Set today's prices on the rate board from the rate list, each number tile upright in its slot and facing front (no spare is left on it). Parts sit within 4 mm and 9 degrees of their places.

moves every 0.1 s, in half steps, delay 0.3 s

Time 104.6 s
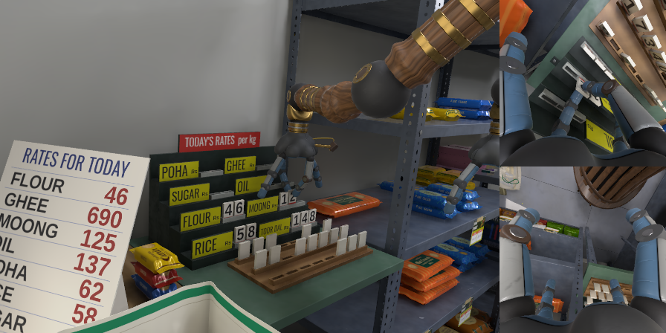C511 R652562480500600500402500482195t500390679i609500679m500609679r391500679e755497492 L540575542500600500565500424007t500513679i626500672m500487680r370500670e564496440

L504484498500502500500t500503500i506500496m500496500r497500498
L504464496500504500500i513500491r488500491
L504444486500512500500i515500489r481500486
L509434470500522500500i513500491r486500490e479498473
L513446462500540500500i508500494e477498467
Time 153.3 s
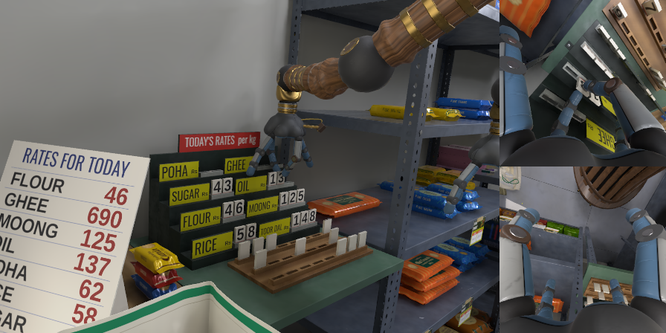C511 R652562480500600500402500482195t500390679i609500679m500609679r391500679e755496492 L531562553499600501565501424011t500516679i637500665m500485679r367500667e558484451

L541484451500534500500r497500497e489524452
L539492451500552500500
L535500457498568500500
L533504461496576500500
L533506463496580500500e483500474
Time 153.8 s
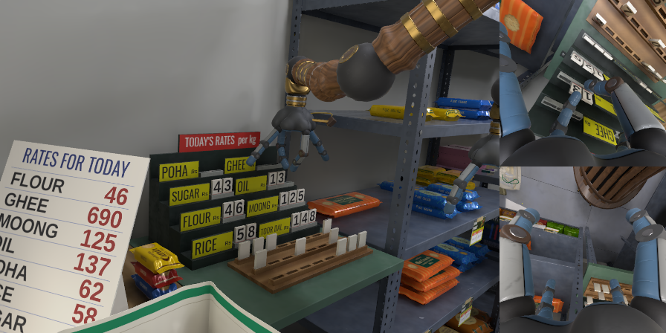C511 R652562480500600500402500482195t500390679i609500679m500609679r391500679e755497492 L537556545499600502547502412015t500517679i645500658m500482679r355500659e556489442

L531506463498582500500e479496471
L529506463498582500500
L531508463498582498500
L531510465498582498500
L529510465498580500500e479488477
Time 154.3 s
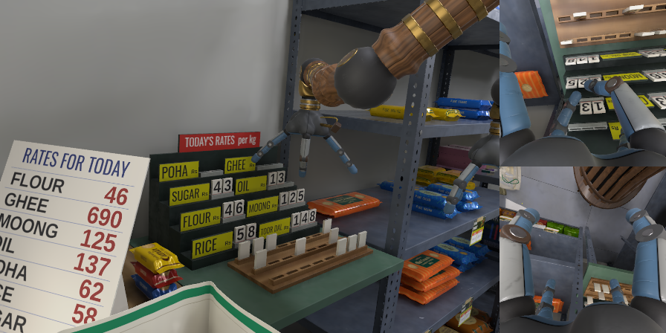C511 R652562480500600500402500482195t500390679i609500679m500609679r391500679e755497492 L546558535499600502474501403015t500517679i645500658m500482679r354500657e552492430

L529512465498580500500e477484479
L529514465498582500500e479484479
L529516467498582500500e480484481
L529518467498580498500e478482485
L527520467498580498500
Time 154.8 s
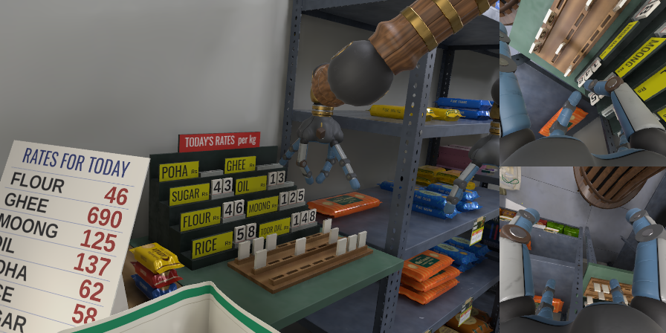C511 R652562480500600500402500482195t500390679i609500679m500609679r391500679e755497492 L554562526499600501413500450015t500517679i645500658m500482679r354500657e547490421

L527520469500582500500
L525522471500582500500
L527528471498580498500
L527538469498574498500
L529554467500562500500
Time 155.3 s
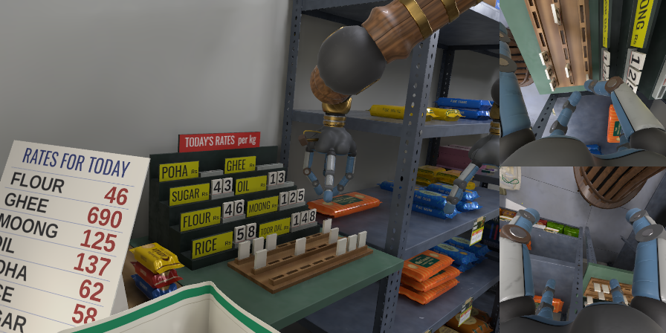C511 R652562480500600500402500482195t500390679i609500679m500609679r391500679e755497492 L561568517499600501404499527015t500517679i645500658m500482679r354500657e541486415

L525562471500544500500
L517558480500524500500
L508540490500512500500
hold
L502500498
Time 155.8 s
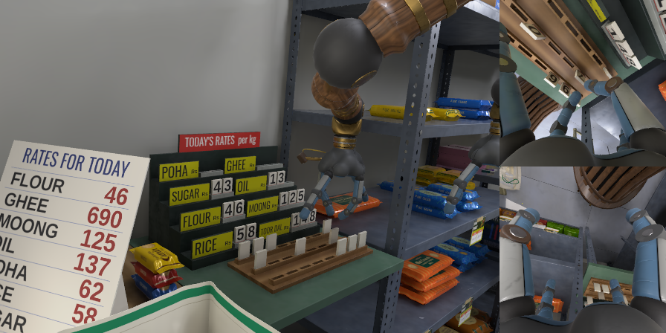C511 R652562480500600500402500482195t500390679i609500679m500609679r391500679e755497492 L567582510500600499434500575015t500517679i645500658m500482679r354500657e539484413

hold
hold
L502514500502498500500
L500530500
L500530498t500497499i498500502m500505498r502500502
L502520498t500498500i501500499m500502500r499500500
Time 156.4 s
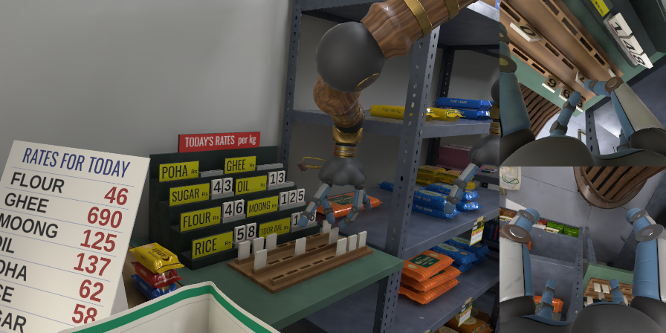C511 R652562480500600500402500482195t500390679i609500679m500609679r391500679e755497492 L567586509500600499436500577015t500517679i645500658m500482679r354500657e540485413

L502510498500500500500t500496500m500504500
Lt500497501m500503501
Lt500496500m500504500
Lt500495500m500505500
Lt500495500m500505500
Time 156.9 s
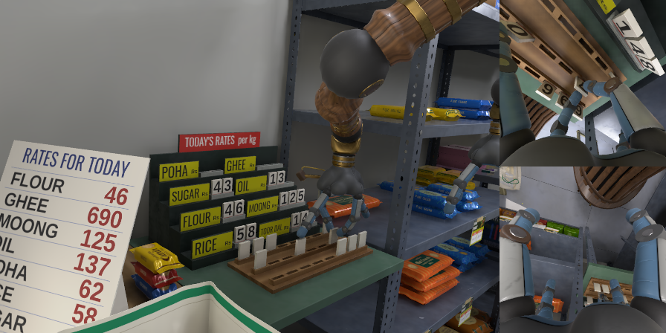C511 R652562480500600500402500482195t500390679i609500679m500609679r391500679e755497492 L567592509500600500435500576011t500515678i645500658m500485678r354500657e542487414

Lt500498499i499500501m500503498r501500501
Lt500497497i494500505m500507495r504500504
Li493500506r507500506
Lt500494497i492500506m500509496r508500507
L502492498t500494498i492500506m500508497r507500505
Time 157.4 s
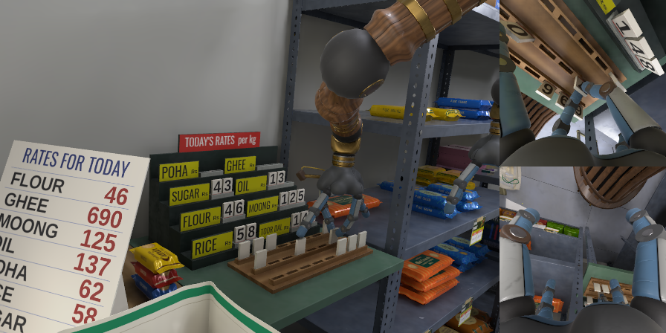C511 R652562480500600500402500482195t500390679i609500679m500609679r391500679e755497492 L567592509500600500435500576004t500511680i646500657m500488680r354500657e542487414

L504474498500498500500i492500506r506500505
L502452500500494500500i492500505
L498428506500486500500i492500505r505500504
L494414512500474500500i493500504r501500501
L492426518500454500500
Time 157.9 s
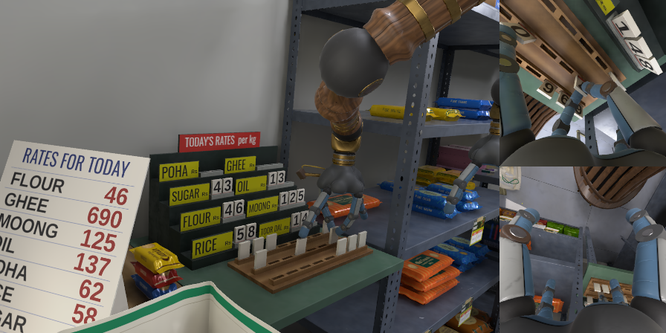C511 R652562480500600500402500482195t500390679i609500679m500609679r391500679e755497492 L567590509500600500435500576003t500511679i636500666m500488680r363500665e542487413

L489446522500436500500
L489458524500424500500
L489462526500418500500
L487466528500414500500e523520525
L485470528500414500500
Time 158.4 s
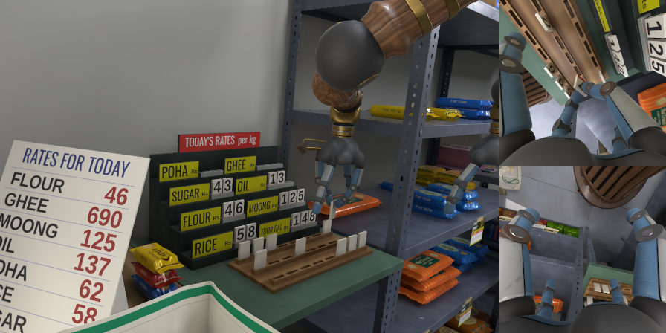C511 R652562480500600500402500482195t500390679i609500679m500609679r391500679e755497492 L565572513500600501413500549003t500511679i627500671m500488680r366500668e540485412

L483472530500414500500
L483474532500414500500
L481474532500414502500
L483476534500414502500e521508539
L483480534500414502500e519504543
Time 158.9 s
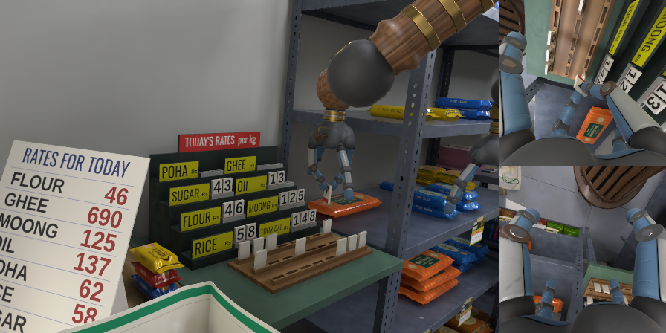C511 R652562480500600500402500482195t500390679i609500679m500609679r391500679e755497492 L560563521501600500404501470003t500511679i627500671m500488680r366500668e547491417

L479480535500416502500e521502543
L481482536500416500500e523500543
L481484536502414502500e521498543
L481488536502414502500e519498545
L479488537500414502500e519494547
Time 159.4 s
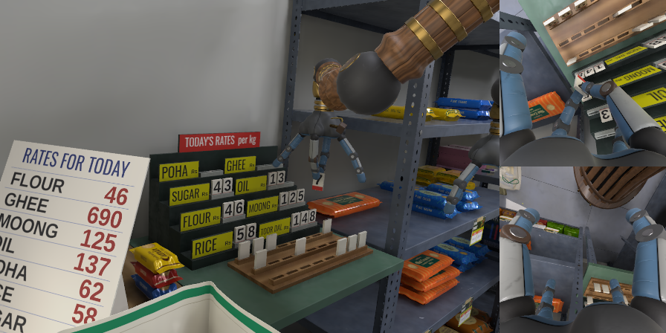C511 R652562480500600500402500482195t500390679i609500679m500609679r391500679e755497492 L554557531500600499457500410003t500511679i627500671m500488680r366500668e553494427

L475490541500416502500e517486552
L471494549502424502500e513476556
L462504563502444502500
L454512571502466502500
L461516557502482502500
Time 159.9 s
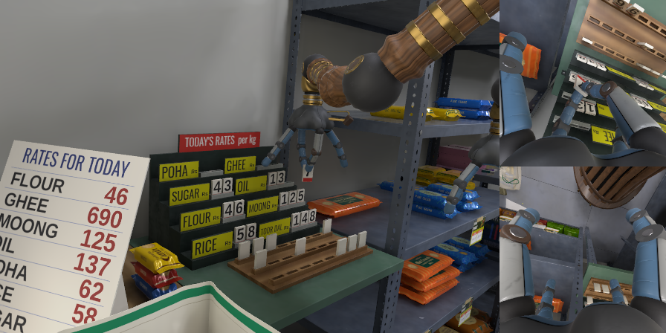C511 R652562480500600500402500482195t500390679i609500679m500609679r391500679e755497492 L548555542500600499538499407003t500511679i627500671m500488680r366500668e558493439

L475516535
L490510516504500502500
hold
L500496496
L502496498502500502500
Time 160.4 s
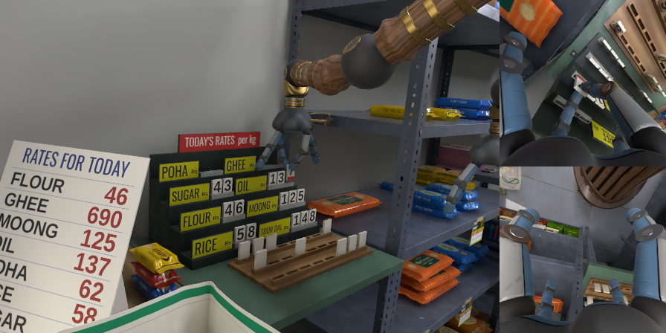C511 R652563480500600500402500482195t500390679i609500679m500609679r391500679e755497492 L537559557501600498565498424003t500511679i627500671m500488680r366500668e561482456

hold
hold
hold
L502496496
L502498496
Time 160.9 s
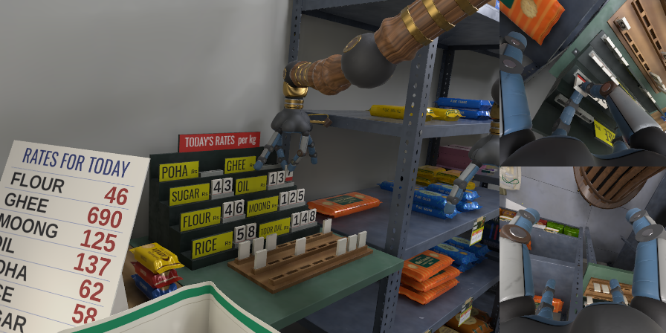C511 R652562480500600500402500482195t500390679i609500679m500609679r391500679e755497492 L537559558500600500565500424003t500511679i627500671m500488680r366500668e561482456

L504502496500502500500
L504506496
L504506498
L504508498
L502508498
